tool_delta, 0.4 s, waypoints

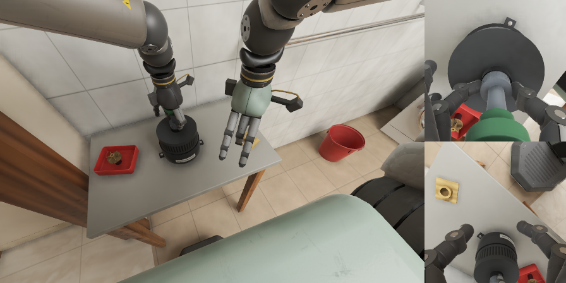R 83 323 284, 1 100 0, -38 1 -92, 54, tips 0 -37 144, 23 103 129, 0 35 146, -23 102 129. L -125 399 387, 0 100 0, 67 -1 -75, 30, tips 0 26 144, 23 -78 145, 0 -22 146, -23 -78 145. Base. Camera 557, 0 80 61, 100 0 0

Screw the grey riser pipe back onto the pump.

R500500500500500500501t500500500i500500500m500501500r500500500 L499501499500500508486t500467485i500500500m500545473r500500500 B500500500
